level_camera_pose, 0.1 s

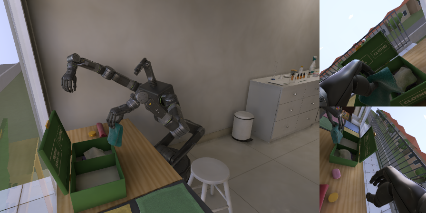R -605 346 1274, 0 100 0, -10 0 -100, 28, tips 15 26 124, 21 68 126, 4 68 125, -13 69 122, -28 71 109. L -262 460 943, -32 94 -13, 86 35 36, 4, tips 18 -38 124, 23 -58 126, 5 -56 125, -13 -51 122, -27 -53 109. Base. Camera 1419, -1 35 94, 100 1 0
R349586569500600500490500400028t500500500i500500500m500500500r500500500l500500500 L435615486468594487586535536004t500500500i500500500m500500500r500500500l500500500 B500500500

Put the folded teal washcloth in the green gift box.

L425614487468594487587534535000t502471486i497518493m500508496
